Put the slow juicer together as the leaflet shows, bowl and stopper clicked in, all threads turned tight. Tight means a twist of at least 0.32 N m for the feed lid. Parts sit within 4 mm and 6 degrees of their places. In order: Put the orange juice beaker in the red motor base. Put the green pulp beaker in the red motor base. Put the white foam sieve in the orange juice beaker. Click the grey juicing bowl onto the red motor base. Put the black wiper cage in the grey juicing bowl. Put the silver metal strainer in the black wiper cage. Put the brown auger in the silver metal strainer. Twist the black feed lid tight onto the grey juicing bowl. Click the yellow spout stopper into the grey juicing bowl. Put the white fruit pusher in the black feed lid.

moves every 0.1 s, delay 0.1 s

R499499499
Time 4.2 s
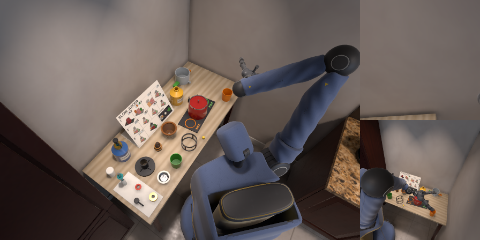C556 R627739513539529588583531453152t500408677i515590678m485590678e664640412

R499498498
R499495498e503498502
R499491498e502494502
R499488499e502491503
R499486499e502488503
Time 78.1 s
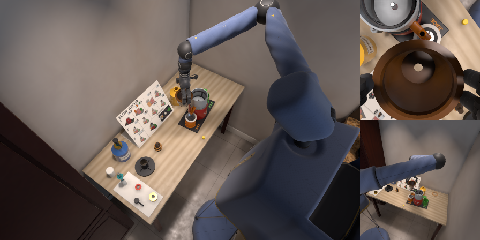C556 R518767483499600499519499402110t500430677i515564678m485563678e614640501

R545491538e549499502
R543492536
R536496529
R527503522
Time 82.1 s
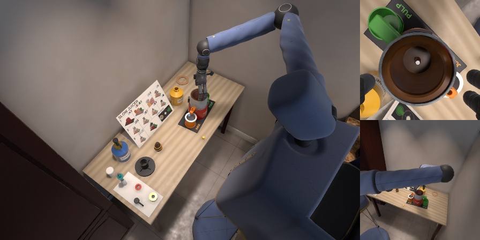C556 R542782504499600498520498402112t500433677i515568678m485568678e641649504

R472501467509497506500t500502500i500487500m500488500
R466516460515497512500t500503500i500488500m500488500
R463523455519496517500t500506500i500488500m500488500e482521503
R462527452520495520500t500508500i500488500m500488500e476530503
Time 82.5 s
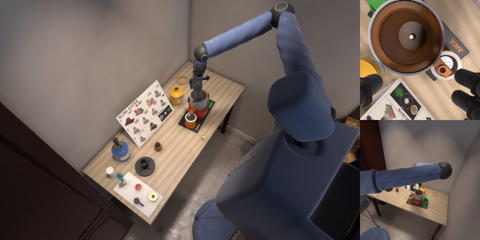C556 R530781492489599511523513404089t500440677i515552678m485552678e634648504

R461526452518495521500t500509500i500488500m500488500e475538502
R462527453513495519500t500511500i500488500m500488500e474542501
R462527454508495515500t500512500i500488500m500488500e469539498
R460526455501495506500t500512500i500488500m500488500e457531495
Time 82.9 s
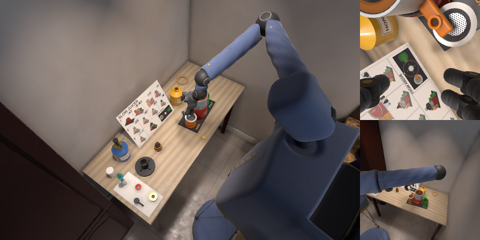C556 R513792474463587533522543412064t500451677i515538678m485538678e620661504

R459526456494494497500t500512500i500490500m500490500
R457526456488494489500t500512500i500495500m500495500e448527487
R457525457485495483500t500512500i500496500m500497500e443527484
R459522461485496479500t500502500m500497500e442536479
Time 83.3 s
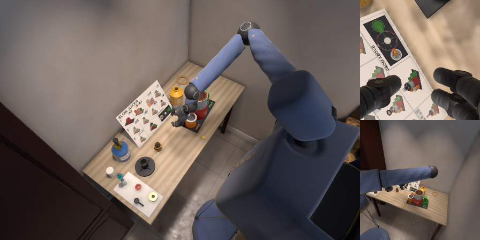C556 R496804456462589525529537412037t500466677i515526678m485525678e597672500

R462520464487496479500t500503499i500494499m500495499e441536474
R463521462489496481500t500501500i500499500m500499500e436530468
R461522460492497484500t500505499i500498499m500499499
R465520463495498489500t500503500i500502500m500502500
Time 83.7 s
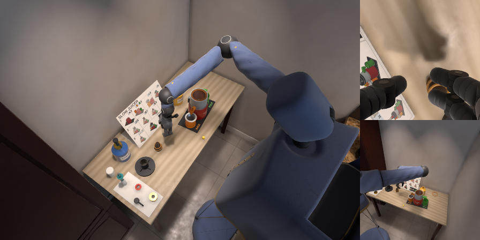C556 R480814440489599504541508409027t500472676i515522678m485522678e571686490

R473516470498498494500t500501500i500499500m500499500
R484509482t500503499i500498500m500497500
R494503492t500501500i500500501m500500501
Rt500500501i500502501m500502501
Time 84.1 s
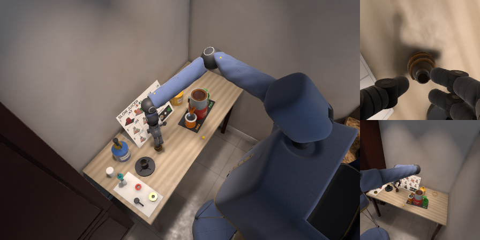C556 R468821428501600499544499410025t500474676i515522677m485522677e553692478

hold
Ri500502500
R499504498m500501500
R500513498
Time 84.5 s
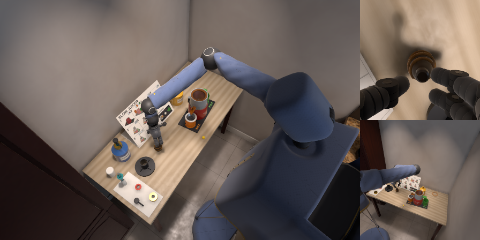C556 R468822428500600499544499410026t500475677i515523678m485523678e552692478

R501519499
R502519500
R502513499
R501506498
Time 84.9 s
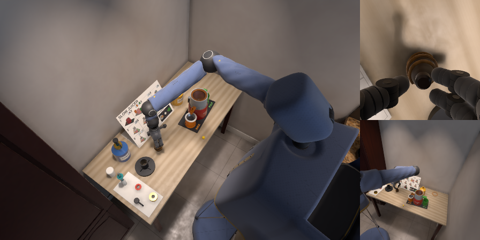C556 R467828428500600499544499410026t500475677i515524678m485524678e552697476

hold
hold
Rt500501500i500499500m500499500
Rt500506500i500495500m500494500
R500498500
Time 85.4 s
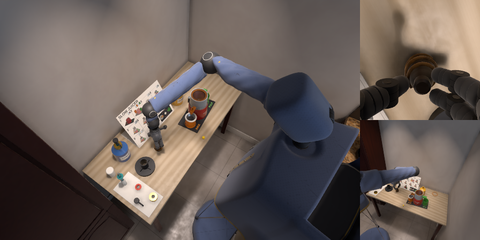C556 R468831427500600499544499410026t500475677i515524678m485524678e552698476

Rt500506500i500495500m500494500
Rt500506500i500495500m500494500
Rt500505500i500495500m500499500
Rt500501500i500494500
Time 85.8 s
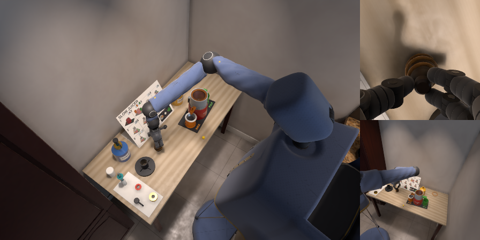C556 R468830428500600499544499410013t500482677i515518678m485517679e552698476

Rt500506497i500496498m500494498
Rt500512494i500491496m500489496
Rt500516493i500489495m500487495
Rt500514494i500490496m500488496
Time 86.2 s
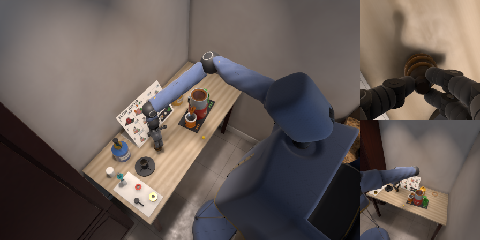C556 R468830428500600499544499410010t500484676i515517678m485516678e552698476

Rt500514494i500489495m500488495
Rt500515494i500488495m500487495
Rt500515493
Rt500516493m500486494
Rt500518492i500486494m500484494
R500491499e499493501
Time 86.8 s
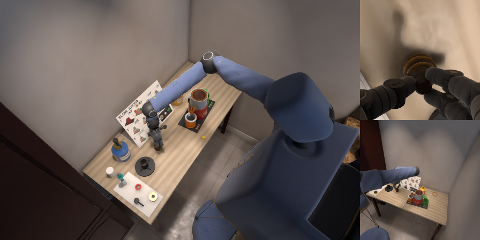C556 R468830428500600499544499410009t500484676i515516678m485516678e552698476

R501479500501499501500e500484504
R503463503i500486494
R509450507500498500500
R516446516500497500500
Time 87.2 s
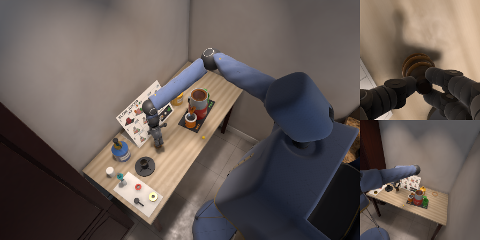C556 R468825428499600500545500411008t500485676i515516678m485516678e553692478

R524450525500496499500
R531457532500495499500
R535464536500495499500e543473525
R537469539500495499500e544476523
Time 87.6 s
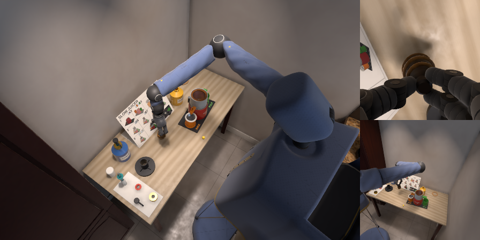C556 R478802438499600500550500413008t500485676i515516678m485516678e566678488

R537470539500495499500e545477521
R537470539500495499500
R537469539500495500500
R537470539500495500500e549478514
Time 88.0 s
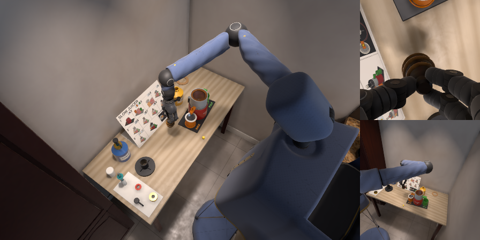C556 R492792453499600500555500417008t500485676i515516678m485516678e586668497

R537470539500495499500
R537470538500495499500
R537471538500496499500
R537470539500496499500
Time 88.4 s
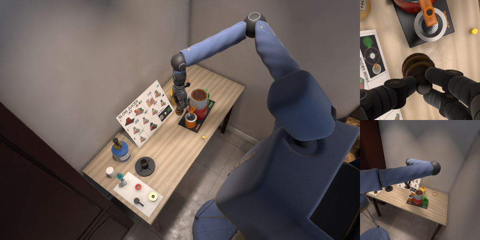C556 R510778472499600499562500422008t500485676i515516678m485516678e608659503

R537470539500495499500e546484503
R537470539501495500500e547483501
R537469538501495500500e545485499
R535475536500496499500e539484498
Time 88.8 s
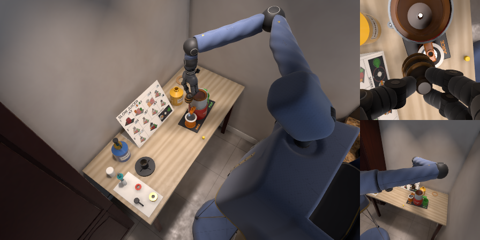C556 R524768487499600499567500425008t500485676i515516678m485516678e629652504

R531485532500496499500e529478496
R524499526e519479496
R518513518501498499500m500484493e511491498
R512522511e505506501
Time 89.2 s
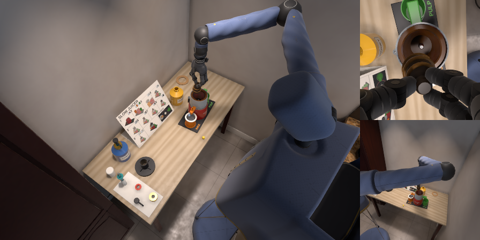C556 R539760503499600499571500430008t500485676i515516678m485516678e642643503

R506526505501499500500e501513502
R503520501e499510501
Re500507501
R500499498
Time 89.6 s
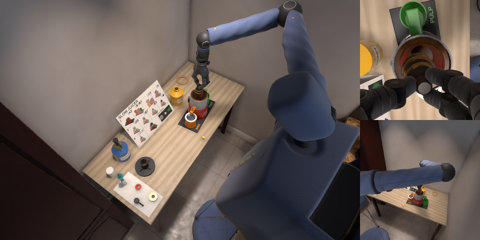C556 R542771507500600499572500431008t500485676i515516678m485516678e643646503

R500497498500500500500
hold
hold
R499504499498499499500
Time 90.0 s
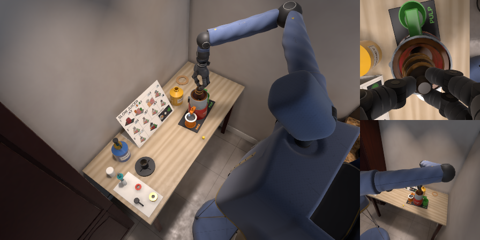C556 R543771506500600499572500431008t500485676i515516678m485516678e643647503

R499513499496499497500
R498519500494499495500
R498521500493498494500
R499519499495499495500
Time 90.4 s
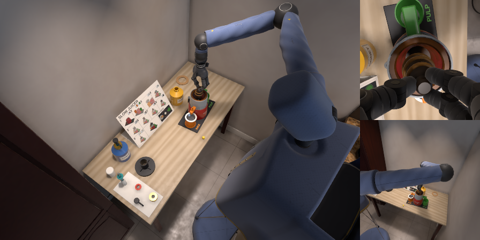C556 R542776507504600494573493432008t500485676i515516678m485516678e638649504

R501517498e487510501
R501514498e492506500
R501514498
R500514498
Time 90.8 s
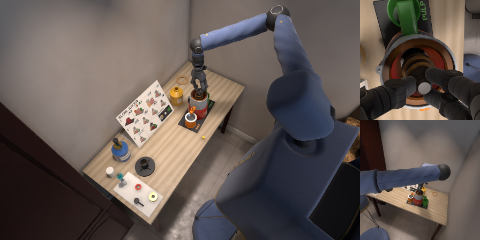C556 R542785507509599489573486433008t500485676i515516678m485516678e632652504

R500514498
R500515499
R500514499
R500510498
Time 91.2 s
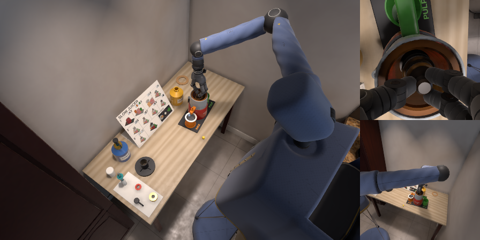C556 R542791507508599489573487433008t500485676i515516678m485516678e630656504

hold
hold
hold
R500500499t500511495i500490496m500488495
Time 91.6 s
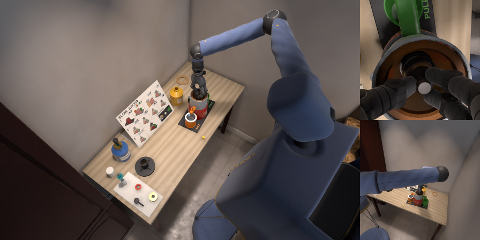C556 R542794507508599489573487433008t500485676i515516678m485516678e630658505

Rt500503499i500497499m500496499
R500499499t500499500i500501500m500501500
Rt500498500i500502500m500502500
R501499499t500497500i500503500m500503500
Rt500495500i500504500m500505500
Rt500495500i500505500
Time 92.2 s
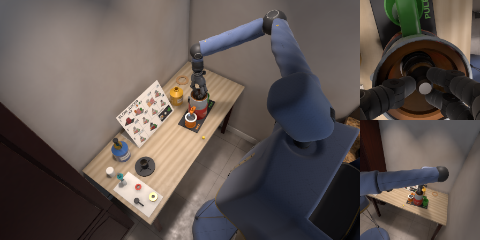C556 R542794507508599489573487433013t500483676i515518678m485518679e630658505

Ri500503500m500503499
Rt500498500i500501500
Rm500500499
Rm500499500
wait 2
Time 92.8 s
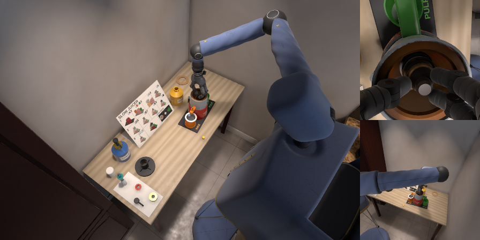C556 R542794507508599490573487433022t500478676i515522678m485522678e630658505

R499486498500499500500t500499500
R498475496t500494500i500504500m500505500
R493475490500498500500t500486500i500513500m500514500
R487485481501497501500t500482500i500518500m500519500
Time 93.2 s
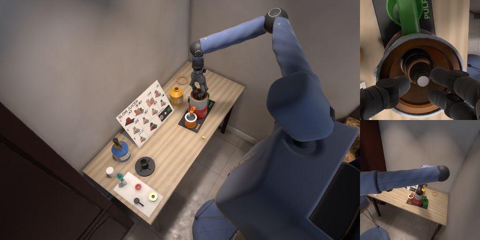C556 R542790506508599490574487434024t500476676i515523678m485522678e631655504

R477496470505495503500e486498500
R470506459509493507500e481501499
R465511451514489511500
R463513448517486515500
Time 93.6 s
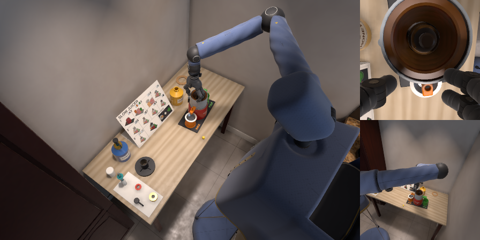C556 R533788496504600497579495438059t500459676i515540678m485540678e626653504

R463512447519484517500
R463513446519484518500e472519499
R462514446516484516500e466521497
R461514447512484513500e463524496
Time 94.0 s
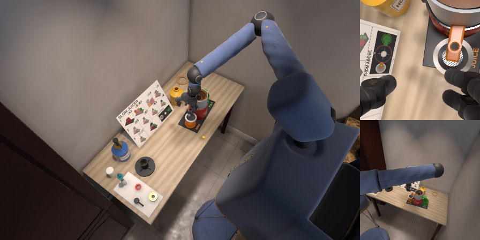C556 R514794472477594524588530463061t500458676i515541678m485541678e615659504

R462515448508484509500e461523494
R461513449505484505500
R461514449504484503500
R461513449504484503500e458522485
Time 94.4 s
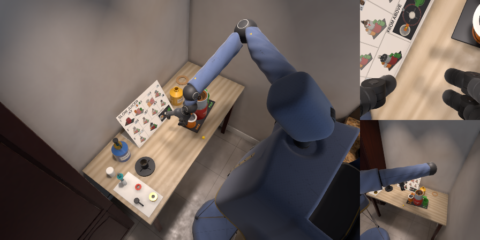C556 R499800454463589527590542485061t500458676i515541678m485541678e595667500

R462514449503484502500e457517485
R461513450502484500500e455514480
R460513450499484494500e450509476
R458512451496484487500e446507471
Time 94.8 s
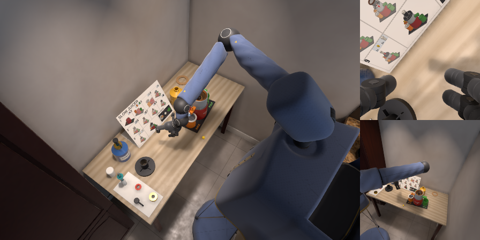C556 R480807431457588521590542510061t500458676i515541678m485541678e574673492

R459511452495485481500e443508467
R461511454494486478500e443517460
R462510455495486478500e447526458
R462510456495487480500e452542454
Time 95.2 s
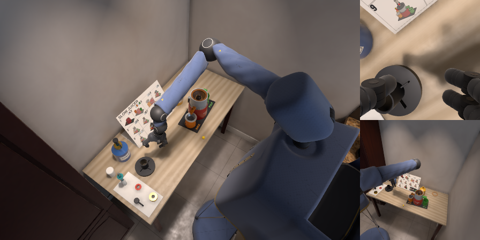C556 R463812411480598506594518528061t500458676i515541678m485541678e549677478

R466510458496489484500e453535451
R469510461498492489500
R475511468500494495500
R484515479500496499500
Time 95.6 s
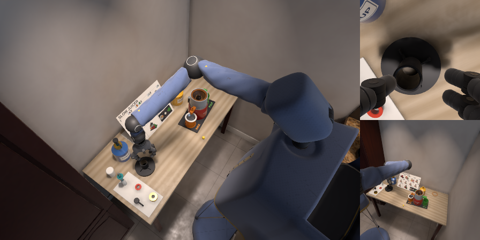C556 R451817396499600500591501541061t500458676i515541678m485541678e529689458

R493513490
R499507497500499501500
hold
hold
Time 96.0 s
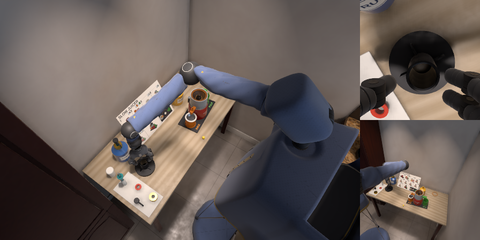C556 R447822391501600500590500544061t500458676i515541678m485541678e524693451

hold
R500510498
R500522499
R501527499
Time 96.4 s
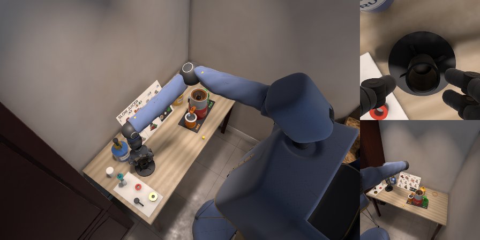C556 R447823391500600499590500544061t500458676i515541678m485541678e524694451

R501524499
R501514499
R500504499
hold
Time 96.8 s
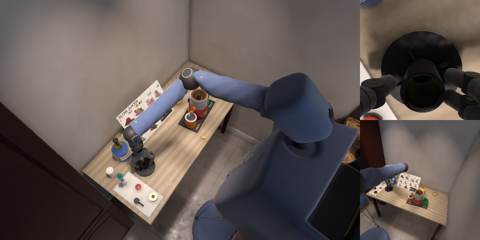C556 R447833391500600499590500544061t500458676i515541678m485541678e524700449

R501499498
hold
hold
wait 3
R501500498t500508500i500492500m500492500
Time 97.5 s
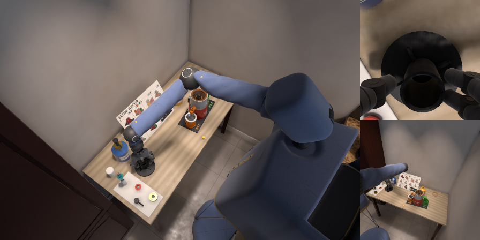C556 R447833391500600499590500544061t500458676i515541678m485541678e524700449

R502500498t500511500i500488500m500488500
Rt500511500i500488500m500488500
Rt500502500i500498500m500498500
Rt500512496i500491497m500493497
